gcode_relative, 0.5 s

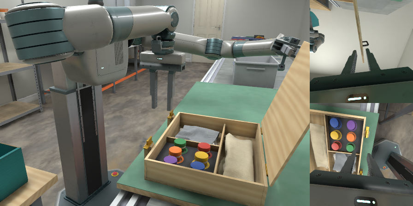R 481 -172 185, 0 0 -100, -99 -16 0, 40. L 816 147 335, 19 -98 0, 95 18 -26, 32. Base. Camera 820 -776 447, -49 80 -35, 85 52 1

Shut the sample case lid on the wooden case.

T1 G91 G1 X-23.8 Y-56.8 Z-12.2 A-0.3 B-0.2 C1.3 S30.1
T2 G91 G1 X3.5 Y-14.6 Z-0.9 A0.0 B0.0 C0.0 S28.2
